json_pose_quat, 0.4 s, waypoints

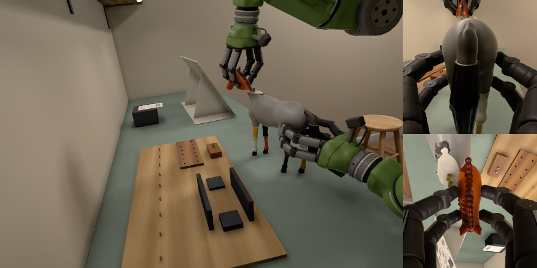R 429 -356 232, 5 -23 -97, 98 17 1, 23, tips 18 -20 146, 18 19 146, -18 19 145, -18 -18 146. L 374 -182 123, 19 -96 18, -98 -20 0, 58, tips 19 37 146, 18 -37 147, -18 -36 146, -18 35 145. Base. Camera 733 260 359, -24 -89 -38, -94 31 -12
{"right": {"position": [0.429, -0.356, 0.232], "rotation": [0.093, 0.639, 0.760, -0.073], "gripper": 0.023, "thumb": [0.018, -0.020, 0.146], "index": [0.018, 0.019, 0.146], "middle": [-0.018, 0.019, 0.145], "ring": [-0.018, -0.018, 0.146]}, "left": {"position": [0.374, -0.182, 0.123], "rotation": [0.487, 0.495, -0.406, 0.594], "gripper": 0.058, "thumb": [0.019, 0.037, 0.146], "index": [0.018, -0.037, 0.147], "middle": [-0.018, -0.036, 0.146], "ring": [-0.018, 0.035, 0.145]}, "base": [0.000, 0.000, 0.000]}

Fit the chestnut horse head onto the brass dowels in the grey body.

{"right": {"position": [0.407, -0.354, 0.232], "rotation": [0.088, 0.648, 0.753, -0.067], "gripper": 0.009, "thumb": [0.019, 0.000, 0.138], "index": [0.019, -0.011, 0.132], "middle": [-0.017, -0.012, 0.130], "ring": [-0.017, 0.013, 0.130]}, "left": {"position": [0.374, -0.183, 0.123], "rotation": [0.479, 0.494, -0.414, 0.596], "gripper": 0.043, "thumb": [0.018, 0.009, 0.139], "index": [0.020, 0.006, 0.133], "middle": [-0.017, 0.007, 0.129], "ring": [-0.017, -0.008, 0.125]}}
